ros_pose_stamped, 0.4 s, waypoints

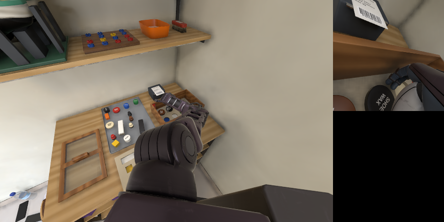R 109 -684 34, -1 3 -100, -23 -97 -3, 61, tips 13 3 105, 20 76 105, 5 76 105, -8 34 54, -18 33 49. Base. Head -83 49. Camera 58 -82 685, 8 -65 -75, -99 -12 0
pose: {position: {x: 0.1091, y: -0.6844, z: 0.0344}, orientation: {x: -0.993, y: 0.118, z: 0.005, w: 0.014}}
gripper: {position: 0.0610}
thumb: {thumb_x: 0.0125, thumb_y: 0.0026, thumb_z: 0.1048}
index: {index_x: 0.0196, index_y: 0.0765, index_z: 0.1053}
middle: {middle_x: 0.0051, middle_y: 0.0760, middle_z: 0.1055}
ring: {ring_x: -0.0084, ring_y: 0.0337, ring_z: 0.0544}
little: {little_x: -0.0183, little_y: 0.0334, little_z: 0.0486}
base: {forward: 0.0000, left: 0.0000, turn_left: 0.000}
head: {pan: -1.448, tilt: 0.849}

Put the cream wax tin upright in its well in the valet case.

pose: {position: {x: 0.1094, y: -0.6838, z: 0.0635}, orientation: {x: -0.993, y: 0.118, z: 0.005, w: 0.014}}
gripper: {position: 0.0612}
thumb: {thumb_x: 0.0126, thumb_y: 0.0027, thumb_z: 0.1048}
index: {index_x: 0.0195, index_y: 0.0763, index_z: 0.1054}
middle: {middle_x: 0.0051, middle_y: 0.0762, middle_z: 0.1055}
ring: {ring_x: -0.0084, ring_y: 0.0338, ring_z: 0.0550}
little: {little_x: -0.0182, little_y: 0.0335, little_z: 0.0487}
base: {forward: 0.0001, left: 0.0001, turn_left: 0.000}
